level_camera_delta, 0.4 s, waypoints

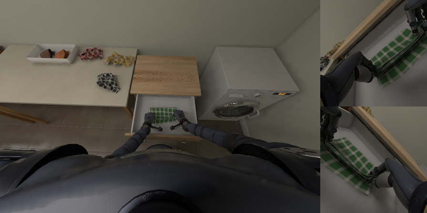R 132 887 336, -7 97 23, -28 -24 93, 0, tips 17 41 125, 26 51 126, 4 50 126, -13 47 122, -28 49 109. L -67 888 316, 3 97 23, -12 24 -96, 0, tips 17 -41 124, 21 -52 126, 3 -47 125, -12 -47 122, -28 -49 110. Base. Head 0 64. Camera 1605, 0 90 44, 100 0 0

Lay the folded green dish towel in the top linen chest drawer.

R501509496499500499500t501522491i494486494m500493497r500501500l500500500 L499509495498500500500t504462477i497526486m502512493r500499500l500499500 B500500500 E500499
